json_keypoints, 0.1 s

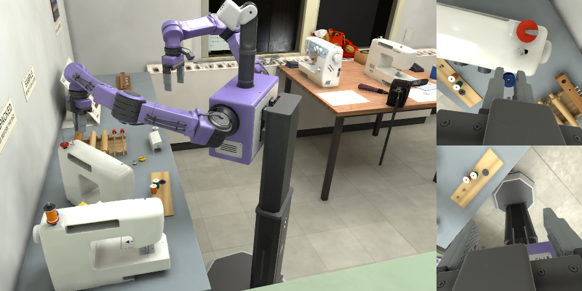R 359 1 445, 0 0 -100, 0 -100 0, 94. L 610 307 325, 2 16 -99, 97 -22 -1, 18. Base. Camera -374 1258 973, 34 -80 -49, -92 -40 2
{"right": {"points": [359.0, 1.3, 565.5, 359.1, 58.2, 445.5, 359.1, -55.8, 445.5]}, "left": {"points": [607.4, 288.5, 443.2, 628.7, 303.3, 324.5, 591.8, 311.7, 325.0]}, "base": [0.0, 0.0, 0.000]}

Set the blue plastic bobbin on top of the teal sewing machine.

{"left": {"points": [622.2, 313.6, 443.8, 644.6, 327.6, 325.6, 613.3, 337.7, 325.4]}, "base": [-0.2, 0.0, 0.000]}
